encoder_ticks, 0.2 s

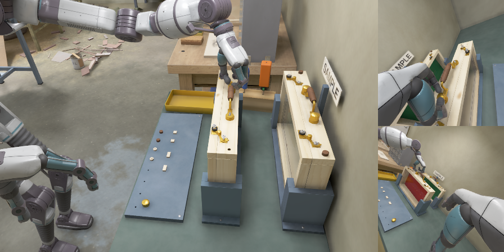R joints 74 99 -54 111 118 -34 -29, 619 -516 347, 25 15 -96, 84 46 29, 119, tips 21 -14 152, 30 130 154, 6 130 155. L joints 91 19 -48 66 64 -73 -14, 932 38 270, 0 0 -100, -68 73 0, 5, tips 24 -39 134, 27 -74 135, 8 -54 93. Torso joints 472. Base. Camera 952 -829 783, -16 77 -62, 99 15 -6
2885,3173,1434,3307,3388,1665,1717,119,21,-14,152,30,130,154,6,130,155,3087,2263,1500,2796,2771,1213,1889,5,24,-39,134,27,-74,135,8,-54,93,472,0,0,2048

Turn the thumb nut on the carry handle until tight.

2885,3170,1436,3305,3386,1663,1719,119,21,-14,152,30,130,154,6,130,155,3088,2259,1498,2784,2774,1215,1876,1,24,-44,133,26,-75,137,8,-55,93,472,0,0,2048
